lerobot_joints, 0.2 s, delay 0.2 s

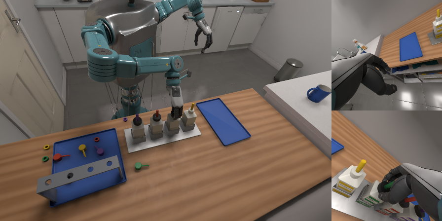R joints 108 38 -107 109 61 -94 117, 524 -225 153, -1 0 -100, 70 -71 0, 28, tips 14 25 124, 25 68 125, 6 69 125. L joints 144 66 -115 140 80 -76 73, 402 238 278, 0 0 -100, -100 1 0, 46, tips 15 -16 124, 23 -77 125, 6 -77 126. Torso joints 309. Base. Camera 719 -676 710, -32 59 -75, 82 57 10
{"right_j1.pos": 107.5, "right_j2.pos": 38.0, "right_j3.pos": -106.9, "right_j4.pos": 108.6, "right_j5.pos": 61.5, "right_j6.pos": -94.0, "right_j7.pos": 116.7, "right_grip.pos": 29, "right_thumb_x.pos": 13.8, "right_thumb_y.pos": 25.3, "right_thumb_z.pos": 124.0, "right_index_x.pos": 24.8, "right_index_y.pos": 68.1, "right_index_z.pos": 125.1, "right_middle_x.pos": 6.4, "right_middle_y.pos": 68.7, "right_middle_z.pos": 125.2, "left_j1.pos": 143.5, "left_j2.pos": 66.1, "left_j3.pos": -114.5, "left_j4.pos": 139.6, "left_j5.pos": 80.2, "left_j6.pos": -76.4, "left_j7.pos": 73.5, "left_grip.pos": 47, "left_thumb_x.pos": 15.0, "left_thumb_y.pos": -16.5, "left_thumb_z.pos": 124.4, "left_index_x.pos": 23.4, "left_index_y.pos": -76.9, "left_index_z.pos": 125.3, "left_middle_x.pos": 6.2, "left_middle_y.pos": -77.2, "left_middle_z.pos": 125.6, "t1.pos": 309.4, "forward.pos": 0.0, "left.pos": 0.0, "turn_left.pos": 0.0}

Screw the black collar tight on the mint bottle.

{"right_j1.pos": 107.4, "right_j2.pos": 29.5, "right_j3.pos": -107.4, "right_j4.pos": 97.1, "right_j5.pos": 72.2, "right_j6.pos": -104.2, "right_j7.pos": 135.9, "right_grip.pos": 13, "right_thumb_x.pos": 19.8, "right_thumb_y.pos": 56.3, "right_thumb_z.pos": 112.0, "right_index_x.pos": 22.2, "right_index_y.pos": 52.4, "right_index_z.pos": 120.2, "right_middle_x.pos": 5.8, "right_middle_y.pos": 52.5, "right_middle_z.pos": 119.0, "left_j1.pos": 143.7, "left_j2.pos": 66.2, "left_j3.pos": -114.4, "left_j4.pos": 139.6, "left_j5.pos": 80.4, "left_j6.pos": -76.4, "left_j7.pos": 73.4, "left_grip.pos": 47, "left_thumb_x.pos": 15.2, "left_thumb_y.pos": -16.2, "left_thumb_z.pos": 124.4, "left_index_x.pos": 23.4, "left_index_y.pos": -77.1, "left_index_z.pos": 125.4, "left_middle_x.pos": 6.2, "left_middle_y.pos": -77.2, "left_middle_z.pos": 125.5, "t1.pos": 308.4, "forward.pos": 0.1, "left.pos": 0.0, "turn_left.pos": 0.0}
